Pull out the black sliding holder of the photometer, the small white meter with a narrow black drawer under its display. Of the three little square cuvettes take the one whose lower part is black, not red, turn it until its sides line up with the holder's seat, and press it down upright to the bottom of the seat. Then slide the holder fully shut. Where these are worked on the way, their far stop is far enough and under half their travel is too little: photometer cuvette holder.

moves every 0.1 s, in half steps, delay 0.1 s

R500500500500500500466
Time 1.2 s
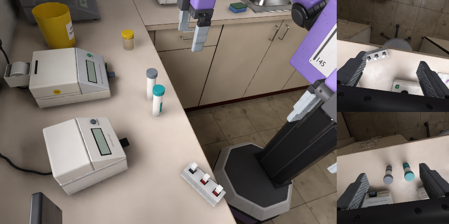C550 R522581384500600500529500404094e594517426 L570575299500600500529500404094e650525275

R495504493500488502500
R487510483499470506500
R476518469498446512500
R464528456498422518500
R458534447499406524500
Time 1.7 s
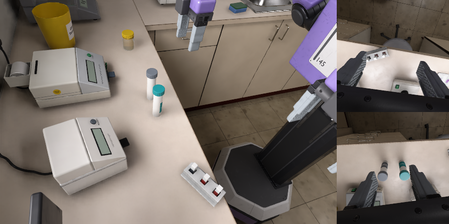C550 R519583381496600499547501412060e593518426 L570575299500600500529500404094e650525275

R452536442501398527500
R453536440504394529500
R453536438506394530500
R453534438510394531500
R453534438514396533500
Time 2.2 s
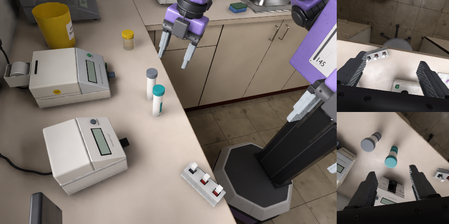C550 R510590369480598493593516466060e586524425 L570575299500600500529500404094e650525275

R453536440515396536500
R453538440519398536500
R453538440521398537500
R455538440525400540500
R455540440527402540500
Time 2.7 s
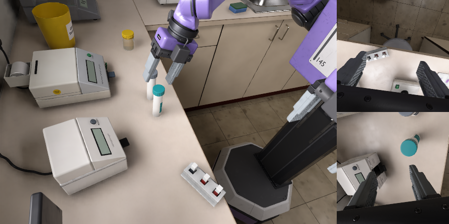C550 R500598357465593486584537539060e580532422 L570575299500600500529500404094e650525275

R457540440528404542500
R457542440532404545500
R456542442534406545500
R458544443537408548500
R458544445539410549500
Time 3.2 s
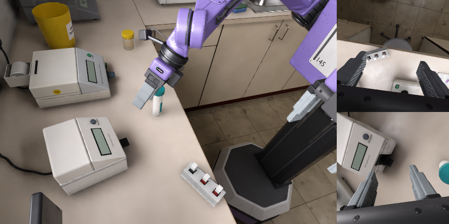C550 R490607345452585478526538589060e575543417 L570575299500600500529500404094e650525275

R462546444542414547500
R463546448542418543500
R470542455538430534500
R476534467531444527500
R484520478521464516500
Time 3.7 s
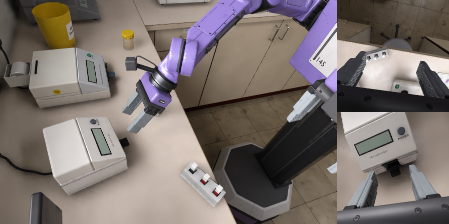C550 R482616335444577471464509593060e571557410 L570575299500600500529500404094e650525275

R492510490
hold
R500500498
hold
R500500500500500500500
R500500500
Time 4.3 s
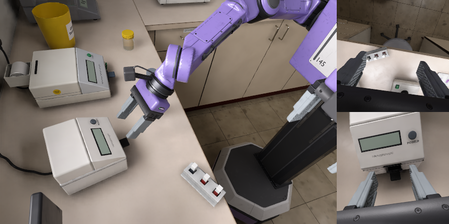C550 R481618333443577470453500588060e571562407 L570575299500600500529500404094e650525275

R500506500500500500496
R502532500
R502562498
R498588498
R495596495
